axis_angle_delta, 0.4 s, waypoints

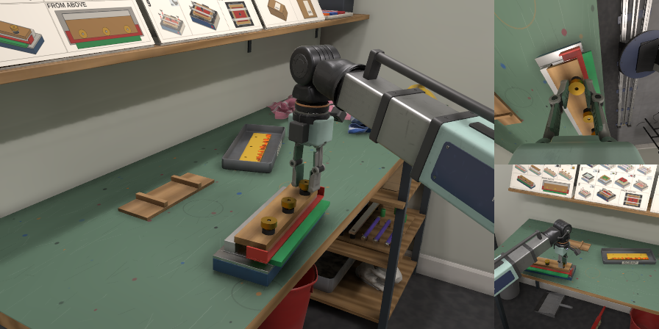R 581 -264 94, 0 0 -100, -98 19 0, 27. Base. Camera 235 565 469, 47 -81 -36, -86 -51 3

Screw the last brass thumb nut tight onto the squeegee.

position: 0.0 0.0 0.0; rotation: 0.00 0.00 -1.00 60.7; gripper: 2.1
base: 0.0 0.0 0.0
